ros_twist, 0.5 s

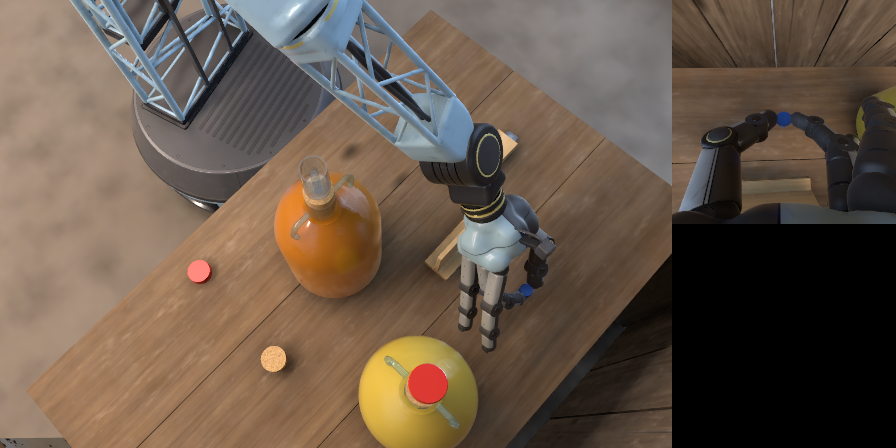R 886 -290 801, 58 -19 -79, -32 -95 -1, 16, tips 0 -21 175, 30 107 170, 0 18 177, -30 103 173. Camera 801 -588 1758, -22 24 -94, 87 50 -7

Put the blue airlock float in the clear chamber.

twist: {linear: {x: -0.098, y: 0.016, z: 0.205}, angular: {x: -0.04, y: 0.02, z: -0.02}}
gripper: {position: 0.001}
thumb: {thumb_x: 0.000, thumb_y: 0.000, thumb_z: 0.000}
index: {index_x: 0.000, index_y: -0.020, index_z: 0.010}
middle: {middle_x: 0.000, middle_y: -0.003, middle_z: -0.002}
ring: {ring_x: 0.000, ring_y: 0.000, ring_z: 0.000}
